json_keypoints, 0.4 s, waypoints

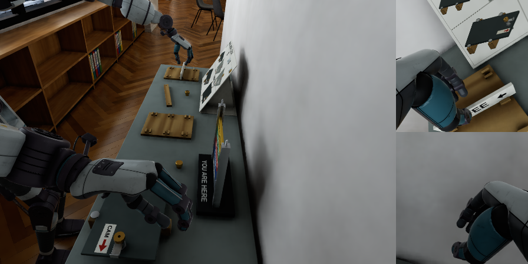R 579 -624 275, 59 -27 -76, 69 -32 65, 29, tips 21 33 153, 30 83 154, 6 83 155. L 751 644 89, 0 -1 -100, -97 23 0, 24, tips 21 -36 153, 30 -80 154, 5 -80 154. Base. Camera 554 -896 663, 17 79 -58, 98 -16 7
{"right": {"points": [508.0, -590.9, 365.4, 562.5, -615.9, 258.6, 596.3, -631.5, 290.8], "thumb": [21.3, 33.4, 152.8], "index": [29.7, 83.1, 154.4], "middle": [5.5, 83.0, 154.6]}, "left": {"points": [751.4, 645.1, 209.0, 729.5, 649.5, 89.1, 772.3, 639.5, 89.0], "thumb": [20.9, -35.8, 153.3], "index": [29.8, -80.0, 154.2], "middle": [5.4, -80.4, 154.3]}, "base": [0.0, 0.0, 0.000]}

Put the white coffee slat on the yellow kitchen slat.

{"right": {"points": [507.9, -590.7, 365.0, 562.4, -615.7, 258.3, 596.1, -631.3, 290.4], "thumb": [21.5, 33.4, 152.6], "index": [29.7, 82.7, 154.4]}, "left": {"points": [752.6, 643.4, 195.3, 731.4, 647.8, 75.4, 772.7, 638.2, 75.2], "thumb": [20.9, -37.8, 153.3], "index": [29.8, -81.0, 154.2], "middle": [6.4, -80.4, 154.3]}, "base": [0.1, 0.0, 0.000]}
